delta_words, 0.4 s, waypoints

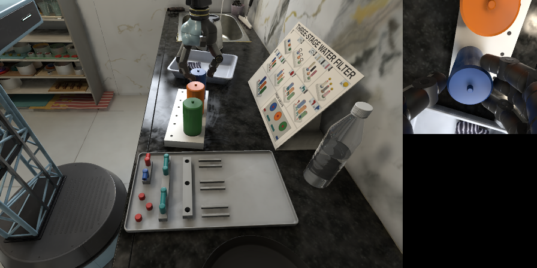R 1 376 716, 1 100 -1, -100 1 -8, 61, tips 0 -43 176, 30 21 177, 0 42 178, -30 29 179. Base. Camera 516, 2 69 72, 100 -3 0

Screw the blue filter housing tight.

R left 1 down 1 away 2 tipaway 0 open 15t500492500i500527501m500507500r500517499 B500500500
